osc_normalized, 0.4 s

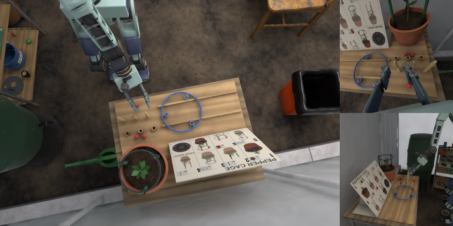R 490 211 143, 58 27 -77, 41 -91 -1, 42. Base. Camera 688 327 1097, -17 0 -99, 3 100 0

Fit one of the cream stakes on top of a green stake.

[0.139, 0.058, -0.168, -0.014, -0.009, 0.000, 0.43, 0.000, 0.000, 0.000]
